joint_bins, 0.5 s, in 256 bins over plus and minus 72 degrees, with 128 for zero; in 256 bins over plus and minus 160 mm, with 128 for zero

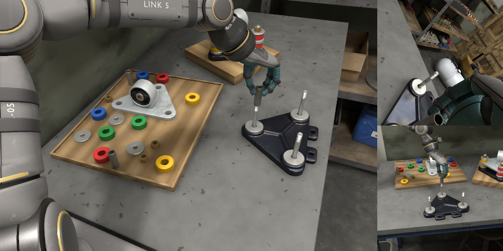R joints -41 43 -70 94 19 41 37, 546 -148 135, 1 -1 -100, 50 -87 1, 9, tips 13 27 104, 20 50 105, 5 48 105. Torso joints 530. Base. Camera 12 -246 516, 66 34 -67, 41 -91 -6

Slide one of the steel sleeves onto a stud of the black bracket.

131 134 135 133 132 118 129 0 128 128 128 128 128 128 128 128 128 128 128 128 128
